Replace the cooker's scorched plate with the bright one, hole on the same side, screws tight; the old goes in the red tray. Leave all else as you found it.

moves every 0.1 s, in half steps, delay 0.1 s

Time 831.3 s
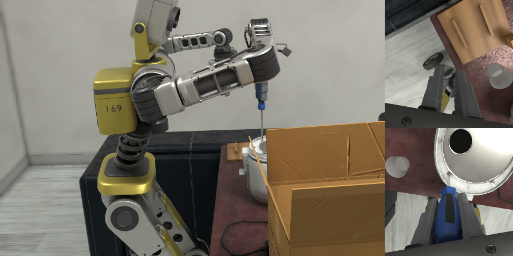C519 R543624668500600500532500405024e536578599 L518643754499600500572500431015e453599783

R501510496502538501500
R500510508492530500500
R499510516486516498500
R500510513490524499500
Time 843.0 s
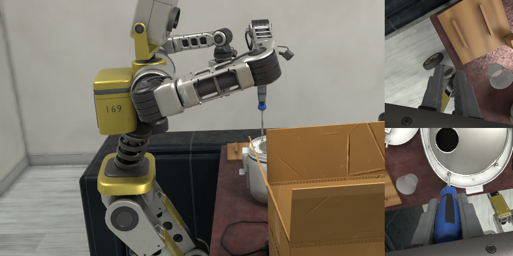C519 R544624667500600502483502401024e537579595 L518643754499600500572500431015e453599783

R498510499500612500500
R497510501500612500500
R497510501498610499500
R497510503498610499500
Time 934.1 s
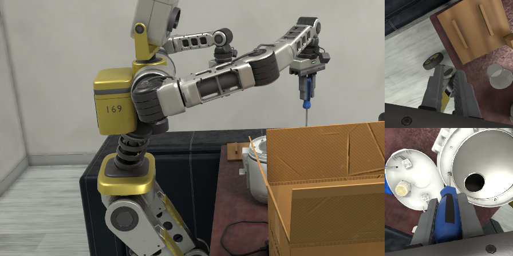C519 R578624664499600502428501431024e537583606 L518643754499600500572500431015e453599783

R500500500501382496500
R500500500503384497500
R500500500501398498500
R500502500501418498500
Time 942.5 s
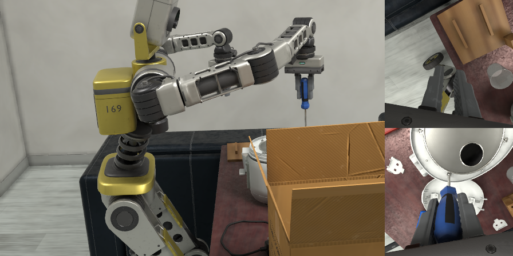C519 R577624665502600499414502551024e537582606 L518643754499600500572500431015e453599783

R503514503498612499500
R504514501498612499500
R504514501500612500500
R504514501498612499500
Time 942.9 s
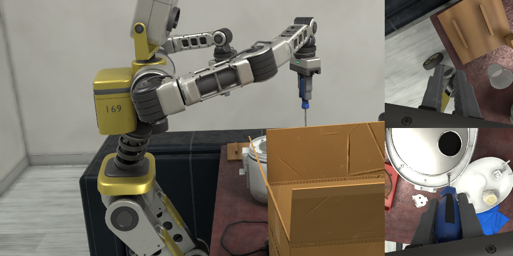C519 R577624666500600497478503597024e536581609 L518643754499600500572500431015e453599783

R504514501498612499500
R504514499498612499500
R505514497500612500500
R505514497500614500500
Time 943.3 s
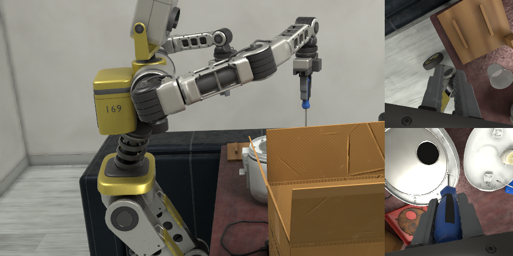C519 R578624666499600498555503584024e536580610 L518643754499600500572500431015e453599783

R505514497497614501500
R505514497497610501500e497494497
R503514497498598499500
R501514498498580499500
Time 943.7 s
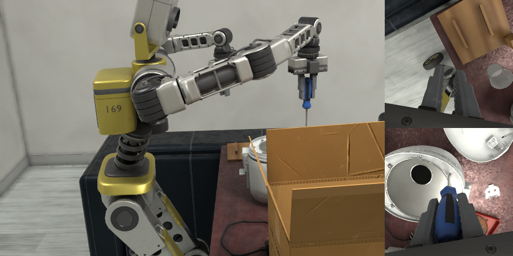C519 R578624666497600499598503518024e536579610 L518643754499600500572500431015e453599783

R503514499498550499500
hold
hold
hold
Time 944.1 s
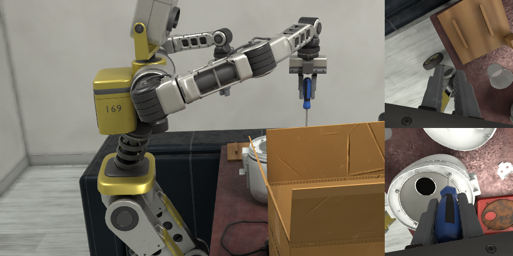C519 R578624665498600500598502481024e536578609 L518643754499600500572500431015e453599783

R501506498500492500500
R501500498500476500500
R501500498500450500500
R500498500502424501500
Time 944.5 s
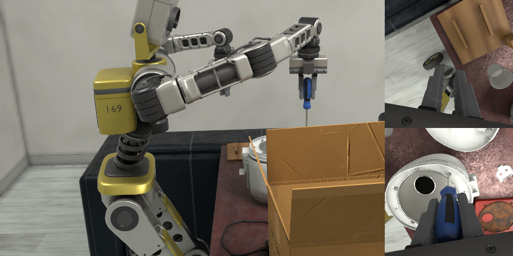C519 R579624665497600500600503494024e536578609 L518643754499600500572500431015e453599783

R497498501502404501500
R498500499503392499500
R498500499504388499500
R499500497504386499500
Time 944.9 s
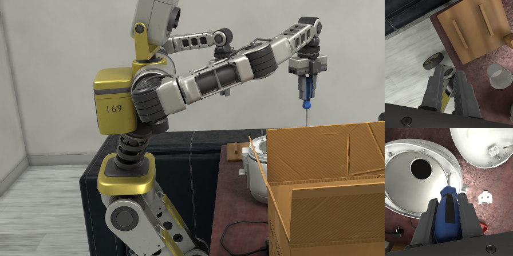C519 R578624665498600500584502554024e536579609 L518643754499600500572500431015e453599783

R499500497504386499500
R501500498503386499500
R501500496503388499500
R499500497503388499500
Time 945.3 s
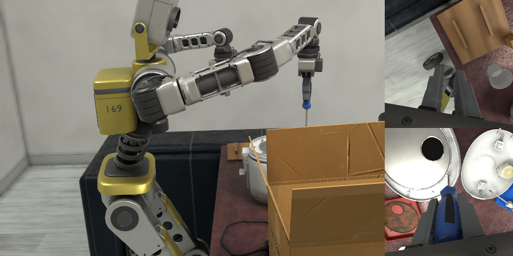C519 R578624665498600501516500599024e536581607 L518643754499600500572500431015e453599783

R499500497503386499500
R501500498503386499500
R501500498504386499500
R501500498505386497500
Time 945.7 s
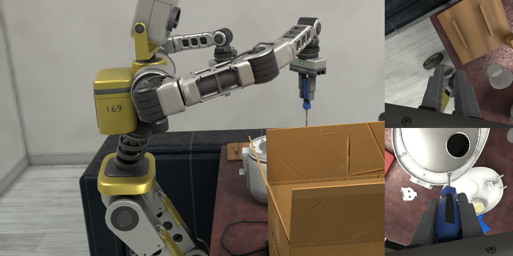C519 R578624664498600501437498578024e537582606 L518643754499600500572500431015e453599783

R501500498503386497500
R503500499503386497500
R502500501503388497500
R500500500501388496500
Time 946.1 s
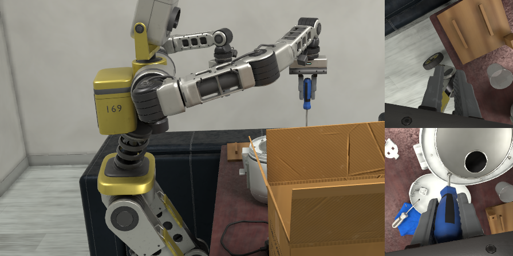C519 R578624664499600502400499504024e537583605 L518643754499600500572500431015e453599783

R500500500501386496500
R500500500501386498500
R500500500501386498500
R499500502501386496500
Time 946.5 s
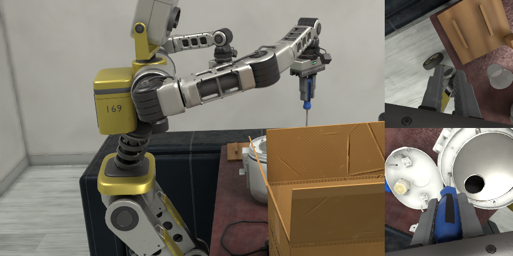C519 R578624664499600502438501421024e537584605 L518643754499600500572500431015e453599783

R499500502501386496500
R500500500501390498500
R500500500501400498500
R499502502501418498500
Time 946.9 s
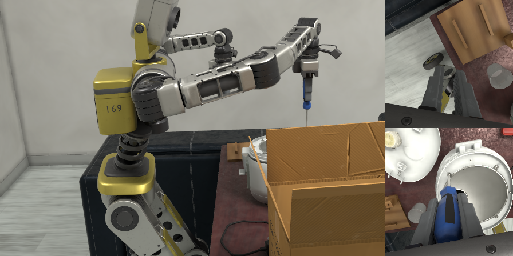C519 R578624664499600503516503401024e538585605 L518643754499600500572500431015e453599783

R499504502501452498500
R500506500500482500500
R500510500
R500512500
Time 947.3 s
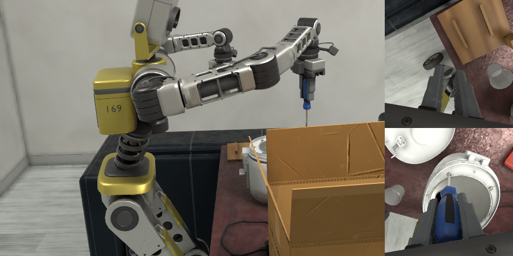C519 R578624664499600503545503411024e538585605 L518643754499600500572500431015e453599783

R500514500
hold
hold
R500506500
R499500502
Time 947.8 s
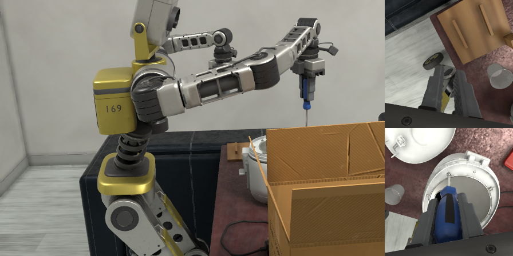C519 R578624664499600503545503411024e538585605 L518643754499600500572500431015e453599783

hold
R499504502
R500508500
R500512500
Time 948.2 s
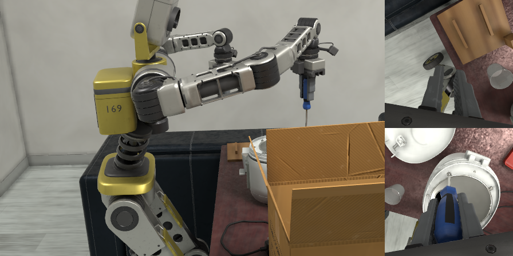C519 R578624664499600502545503411024e538585606 L518643754499600500572500431015e453599783

hold
hold
R502504501
R502498501
R501500503
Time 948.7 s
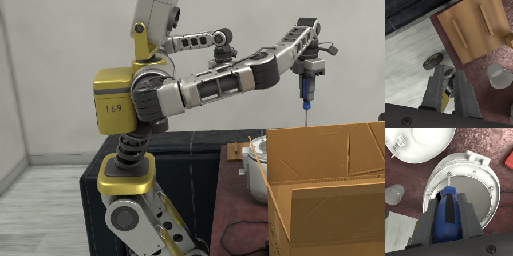C519 R578624664499600502545503411024e538585606 L518643754499600500572500431015e453599783

R499504502
R500508500
R500510500
R500512500
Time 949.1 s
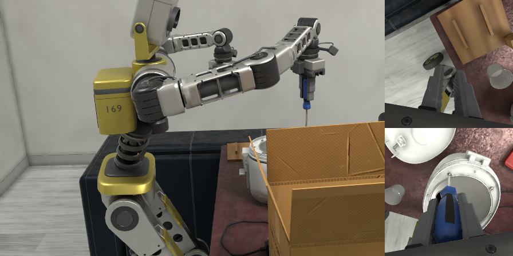C519 R578624664499600502545503411024e538585606 L518643754499600500572500431015e453599783

hold
hold
R502512501499534502500
R502512501499562502500
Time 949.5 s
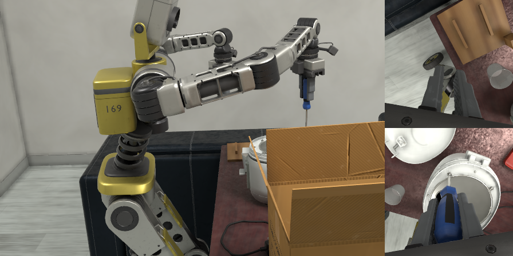C519 R578624664499600503545503411024e538585606 L518643754499600500572500431015e453599783

R501512509494548500500
R500512515487520500500
R500512513488512498500
R499512504496518499500
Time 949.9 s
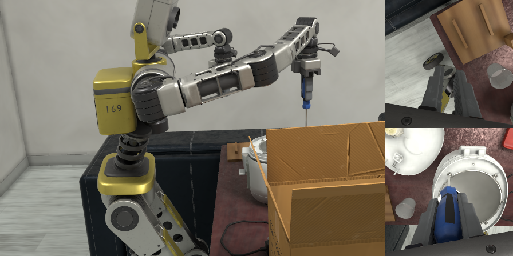C519 R578624666500600498516498401024e537584610 L518643754499600500572500431015e453599783

R501512490508540500500
R501512484515564500500
R500512487511584499500
R499512497502594501500
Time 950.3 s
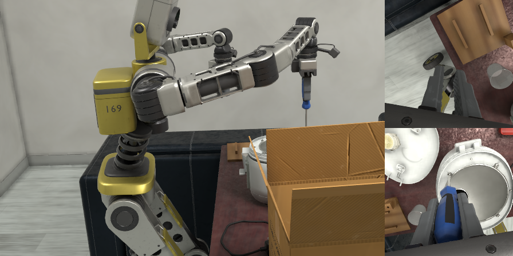C519 R578624665500600501488501401024e537584606 L518643754499600500572500431015e453599783

R499512502497598501500
R499512502497598501500
R498512499500592500500
R498512499500578500500
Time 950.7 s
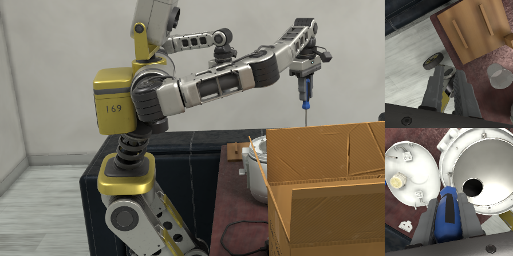C519 R577624665502600501427502431024e537584605 L518643754499600500572500431015e453599783

R500512500499548502500
hold
hold
hold
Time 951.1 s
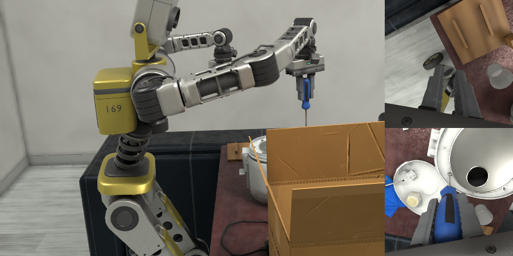C519 R577624665502600500408502462024e537583605 L518643754499600500572500431015e453599783

R500504500500476500500
R500498500499452502500
R503496499499442502500
R502496501500440500500
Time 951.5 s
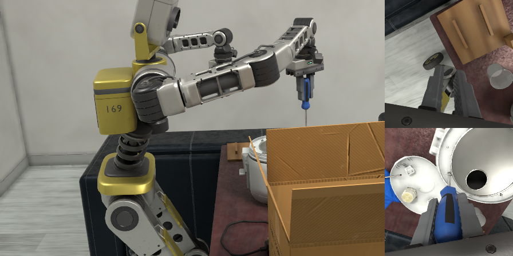C519 R577624665502600500416502446024e537583605 L518643754499600500572500431015e453599783

R502498501500440500500
R503500499500440500500
R503500499500438500500
R503500499501438503500
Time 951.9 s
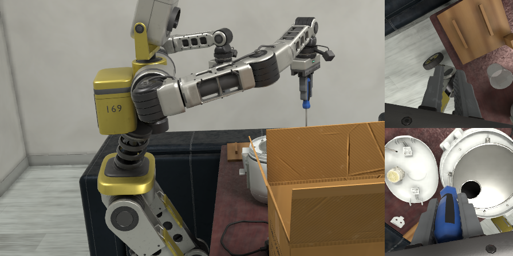C519 R578624665501600501447501415024e537584606 L518643754499600500572500431015e453599783

R503500499501440503500
R503500499502440501500
R503500499502440501500
R501500498502440501500
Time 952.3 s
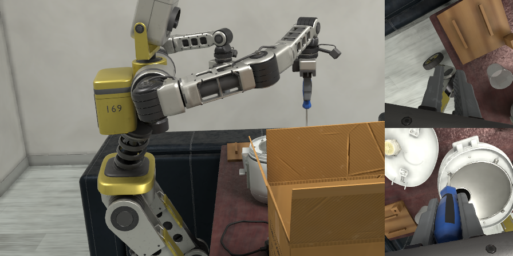C519 R578624664499600502496502400024e537584606 L518643754499600500572500431015e453599783

R500500500500440500500
R500500500501440498500
R499500502501440498500
R499502502501444498500
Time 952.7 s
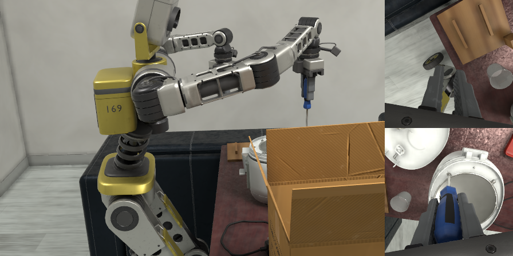C519 R578624664499600503535503406024e538585606 L518643754499600500572500431015e453599783

R499504502500464500500
R500506500500486500500
R500506500
R500510500
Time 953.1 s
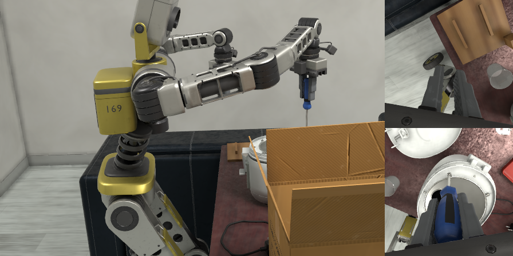C519 R578624664499600502559503419024e538585606 L518643754499600500572500431015e453599783

hold
hold
R498512508494502498500
R494512513489504495500
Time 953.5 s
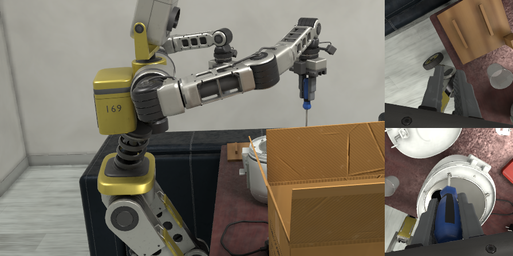C519 R578624665500600501559501419024e537585607 L518643754499600500572500431015e453599783

R496512511489524496500
R501512504496540499500
R507512492507532504500
R509510484513518506500
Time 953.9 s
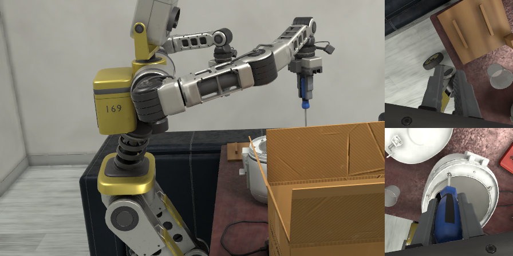C519 R578624666500600498543498410024e537584609 L518643754499600500572500431015e453599783

R506512487511530505500
R501512496502544501500
R500512508492534498500
R497512516486518498500
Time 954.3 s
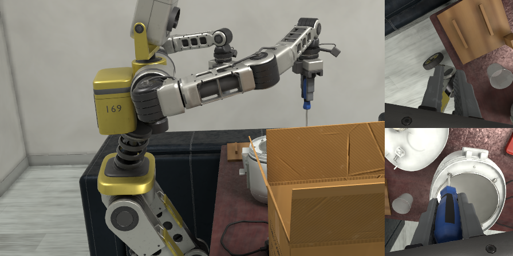C519 R578624665499600502523502403024e538585606 L518643754499600500572500431015e453599783

R500512513490522499500
R501512503498532499500
R503512490508524500500
R503512484514514502500
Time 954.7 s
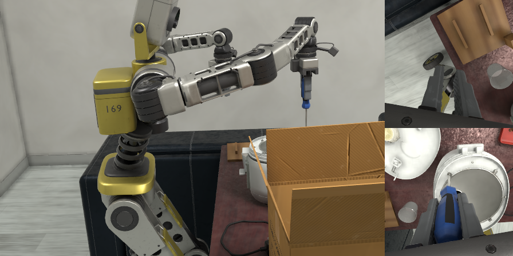C519 R578624666500600497506497400024e537584611 L518643754499600500572500431015e453599783

R502512488510528501500
R501512496502544501500
R501512509491534501500
R503512516487516502500
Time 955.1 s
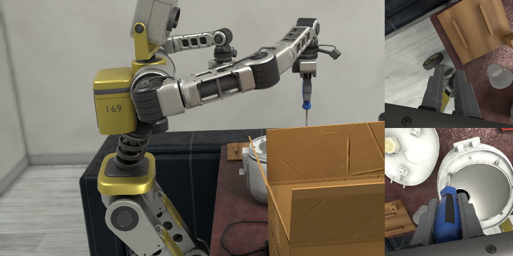C519 R578624664500600502485502401024e538585605 L518643754499600500572500431015e453599783

R503512511489520503500
R501512503497532501500
R501512490509526499500
R497512484514514496500
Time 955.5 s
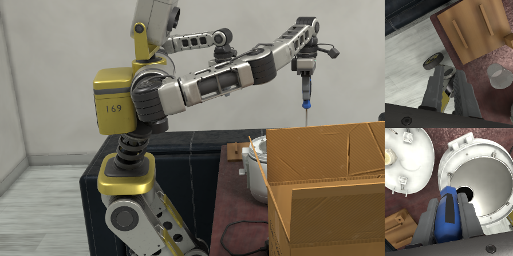C519 R578624666499600497470497405024e536584612 L518643754499600500572500431015e453599783

R497512489509528497500
R499512497503544499500
R506512508492534504500
R508512513487516507500
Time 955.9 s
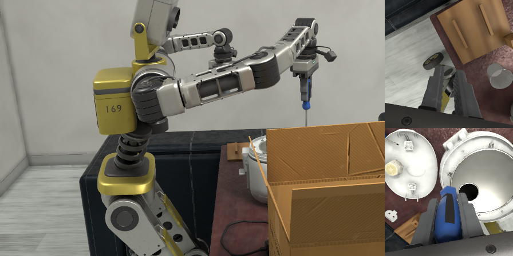C519 R578624664501600502450502413024e538584604 L518643754499600500572500431015e453599783

R508512509492522506500
R504512501497532501500
R499512491506524495500
R492512487511514493500
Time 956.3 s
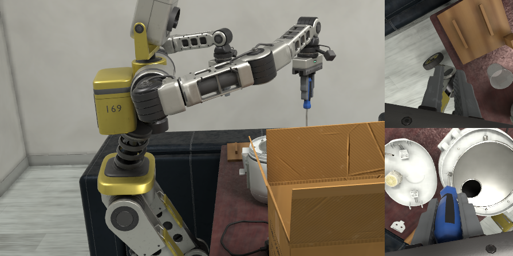C519 R578624666498600497437497423024e536584612 L518643754499600500572500431015e453599783

R493512489508528494500
R499512497503544499500
R508512507494534506500
R513512510490516512500
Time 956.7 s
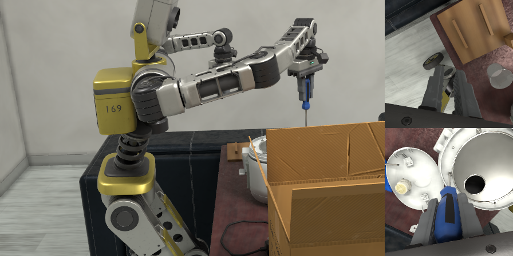C519 R577624664502600501422502438024e538584604 L518643754499600500572500431015e453599783

R508512507493518508500
R502512501499532502500
R494512494504552493500
R488512492505568489500
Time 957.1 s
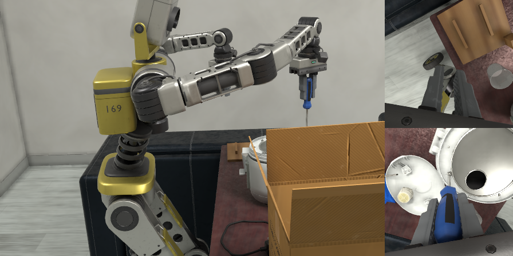C519 R579624666498600498412497452024e536583611 L518643754499600500572500431015e453599783

R491512495502580492500
R498512499500584500500
R501512503499584502500
R499512502499576502500
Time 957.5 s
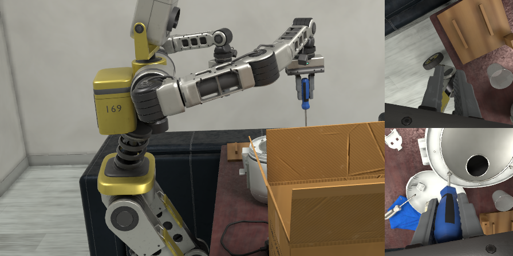C519 R577624665502600500400502506024e537583605 L518643754499600500572500431015e453599783

R499512502500548500500
hold
hold
hold
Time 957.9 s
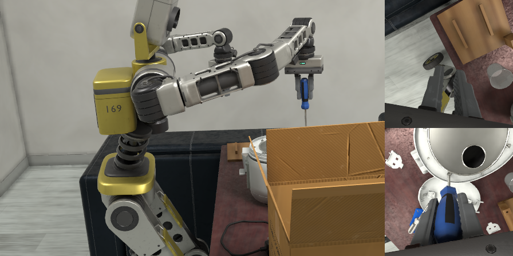C519 R577624665503600499405503533024e537583606 L518643754499600500572500431015e453599783

R502512501499536502500
R501512503499570502500
R501512503500592500500
R501512503500606500500
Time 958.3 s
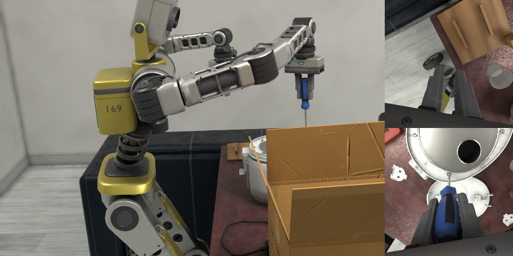C519 R577624665502600497420503560024e537582607 L518643754499600500572500431015e453599783

R503512503502612501500
R503512503500612500500
R503512503500610500500
R503512503501610498500
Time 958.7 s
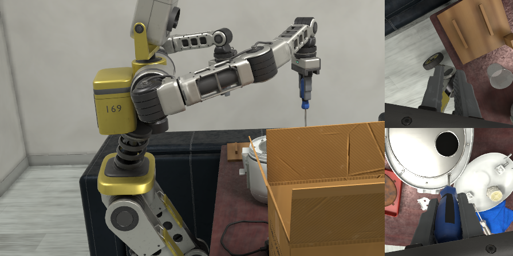C519 R577624666500600496488504599024e536582609 L518643754499600500572500431015e453599783

R504512501501612498500
R506512502501612498500
R506512500501612498500
R506512500501612498500
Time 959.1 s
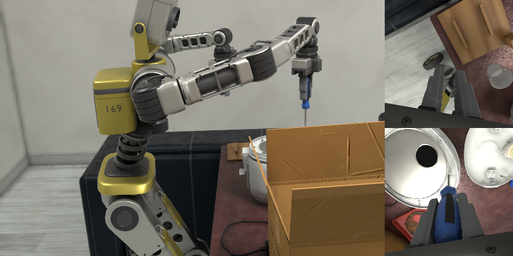C519 R577624666498600497571504570024e536581611 L518643754499600500572500431015e453599783

R507512498501612498500
R505512497500610500500
R505512497500598500500
R503512497498580499500
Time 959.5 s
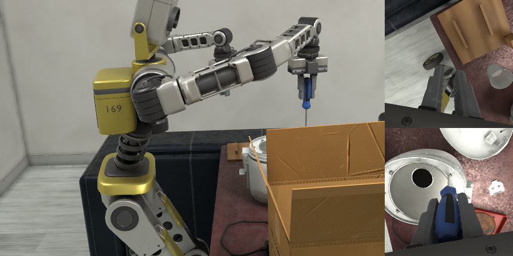C519 R578624666497600500600503509024e536581610 L518643754499600500572500431015e453599783

R503512497498548499500e499494496
hold
hold
hold
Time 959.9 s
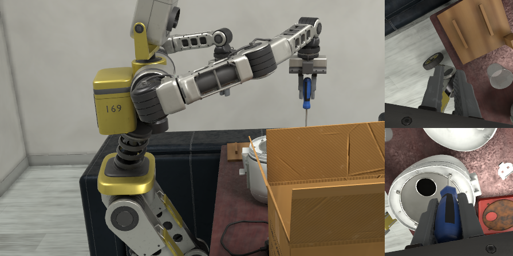C519 R578624666497600501598503481024e536579609 L518643754499600500572500431015e453599783

R501504498498492499500
R501498498500476500500
R501496498500450500500
R501498498502424501500
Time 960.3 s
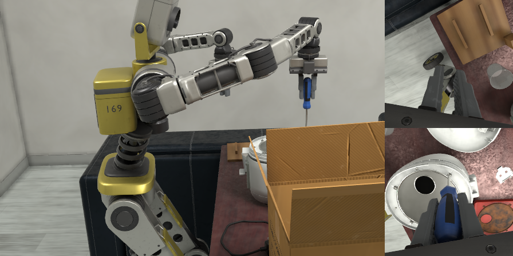C519 R578624665497600500600503494024e536579609 L518643754499600500572500431015e453599783

R498500499502402501500
R499500497503390499500
R499500497504386499500
R499500497504386499500
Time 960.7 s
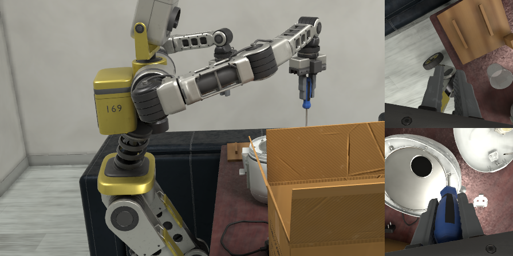C519 R578624665497600500571502570024e536580608 L518643754499600500572500431015e453599783

R501500498504384499500
R501500498503384499500
R499500497503386499500
R499500497504384499500
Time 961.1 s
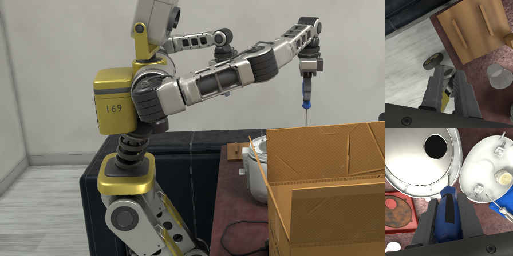C519 R578624665498600500504500600024e537581608 L518643754499600500572500431015e453599783

R501500498504384499500
R501500498503384497500
R501500498503384497500
R501500498503384499500
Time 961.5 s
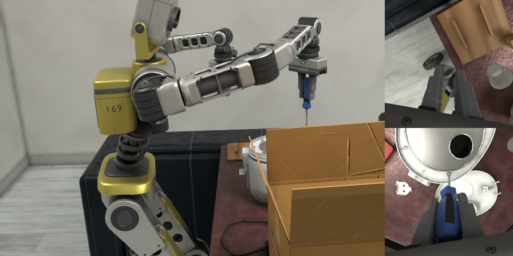C519 R578624664498600501427498568024e537582606 L518643754499600500572500431015e453599783

R501500498503386499500
R500500500503384497500
R502500501503384497500
R502500501503384497500
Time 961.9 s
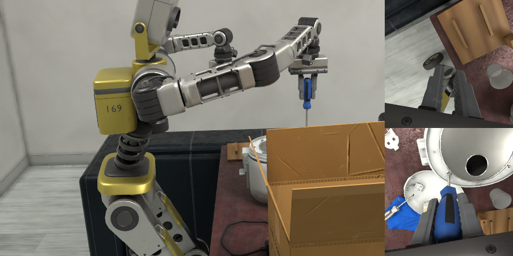C519 R578624664499600502401499489024e537583606 L518643754499600500572500431015e453599783

R500500500503384499500
R500500500501384496500
R500500500501386496500
R500500500501386496500
